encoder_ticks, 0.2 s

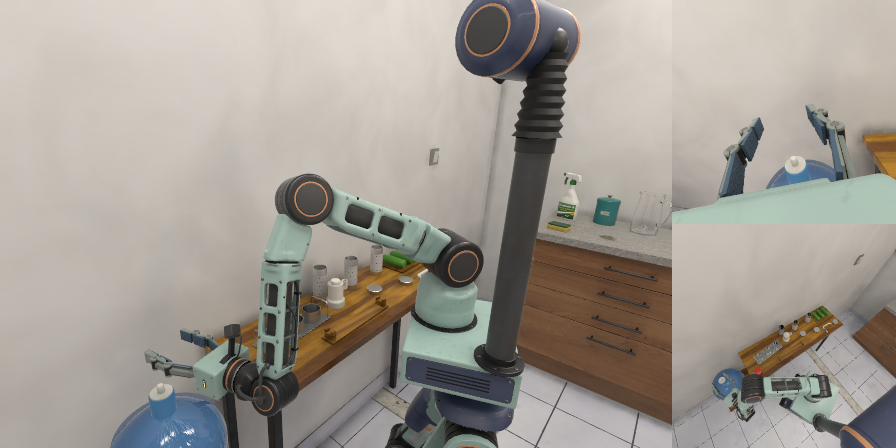R joints -34 60 17 112 -129 95 163, 579 273 188, 99 -16 -2, -16 -99 0, 77. Torso joints 395. Base. Camera 23 800 684, 31 -90 -30, -94 -33 1
1657,2732,2242,3319,576,3127,3908,77,395,0,0,2048

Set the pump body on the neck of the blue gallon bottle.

1705,2649,2226,3391,548,3095,3915,77,395,0,0,2048
